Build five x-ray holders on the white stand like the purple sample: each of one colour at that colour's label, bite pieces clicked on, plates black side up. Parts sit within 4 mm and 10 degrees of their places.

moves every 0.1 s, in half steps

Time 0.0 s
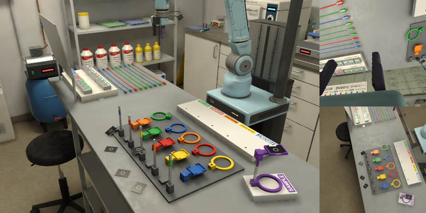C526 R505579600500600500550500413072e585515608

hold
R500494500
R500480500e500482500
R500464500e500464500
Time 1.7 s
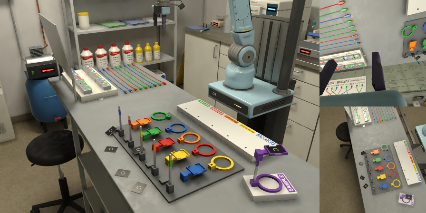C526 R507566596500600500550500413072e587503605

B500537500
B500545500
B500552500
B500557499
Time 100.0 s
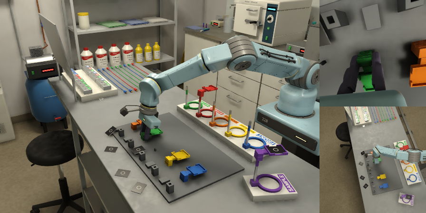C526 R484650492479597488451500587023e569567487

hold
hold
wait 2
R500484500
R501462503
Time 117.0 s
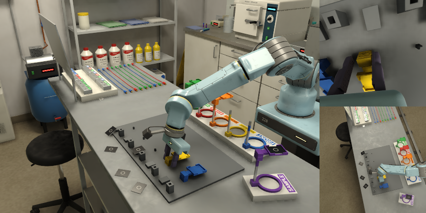C526 R506650452478597489450498587036e591563463

R500500500500500500464
hold
hold
hold
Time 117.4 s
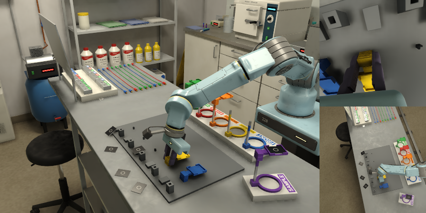C526 R506650452478597489450498587023e591563463

hold
hold
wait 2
R500484500
R502464501
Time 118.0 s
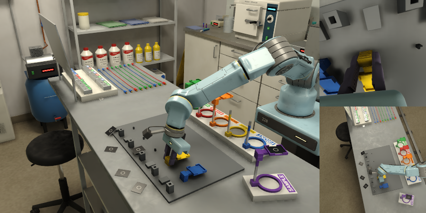C526 R506649452478597489450499587023e591563463

R510432507
R522406515501500498500
R551390528502500496500
R578390545502500496500
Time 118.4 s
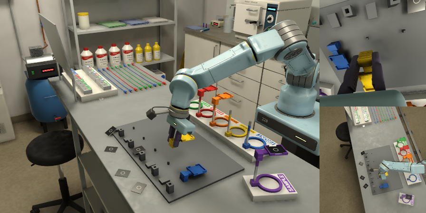C526 R512630456478597489450499587023e599549466

R600402560503500495500
R614424569503500493500
R619456571503500493500
R619482571503500493500
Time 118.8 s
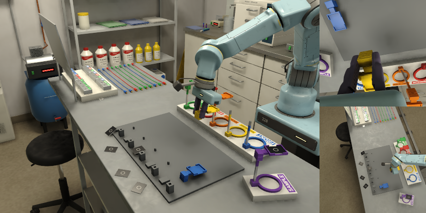C526 R536614470482598490450499587023e618526475

R617496570506500492500
R614500569506500492500
R595502556
R569502541502500496500
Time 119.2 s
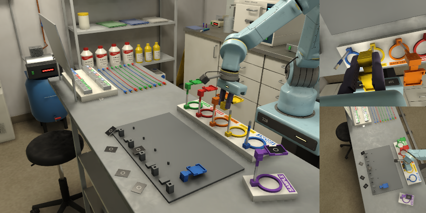C526 R557613483486599492450499587023e632514486

R540502523502500496500
R517502510
hold
hold
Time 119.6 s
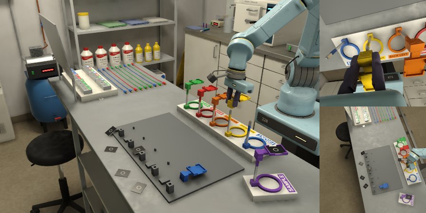C526 R565614487488599493450500587023e635512489

hold
R498502499
R498506499
R500510500
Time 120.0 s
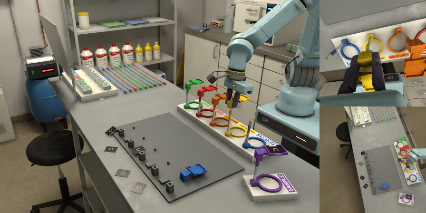C526 R565614487488599493450500587023e635513488

R500512500
R500512500
R500512500
R500510500
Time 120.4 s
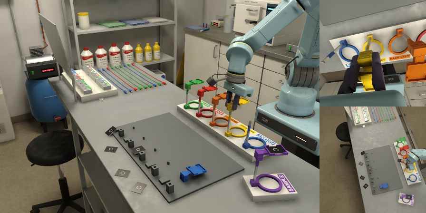C526 R565617487488599493450500587023e633513487

R500510500
R501512503
R501512503
R499512502
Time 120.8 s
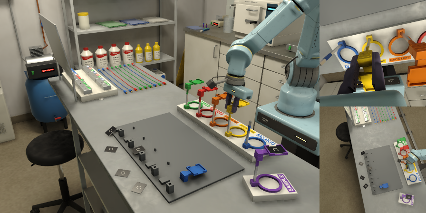C526 R565620487488599493450500587023e632514486

R500510500
R500512500
R500516500
R500518500
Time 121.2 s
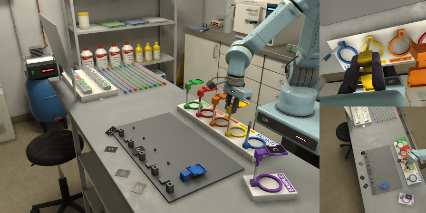C526 R565620487488599492450500587023e631514486

R498500499500500500500
hold
R498502499502500501500
R500500500
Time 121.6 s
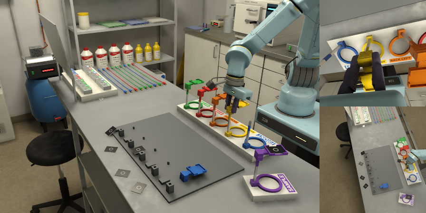C526 R565620487488599493450500587023e631515486

hold
hold
R500502500500500500510
R500502500502500501508
hold
